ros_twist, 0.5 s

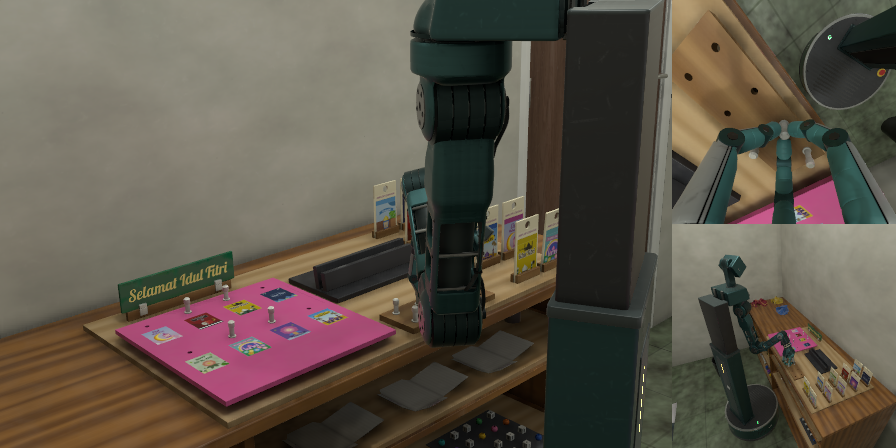R 215 -319 55, 0 0 -100, 4 100 0, 10, tips 0 -13 152, 12 7 152, -12 7 152. Base. Camera -239 1091 676, 40 -86 -30, -91 -41 -4

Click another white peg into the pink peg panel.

twist: {linear: {x: 0.000, y: 0.000, z: -0.002}, angular: {x: 0.00, y: 0.00, z: 0.00}}
gripper: {position: 0.000}
thumb: {thumb_x: 0.000, thumb_y: 0.009, thumb_z: -0.001}
index: {index_x: -0.012, index_y: -0.008, index_z: -0.005}
middle: {middle_x: 0.011, middle_y: -0.006, middle_z: -0.004}
cmd_vel: {linear: {x: 0.000, y: 0.000}, angular: {z: 0.000}}
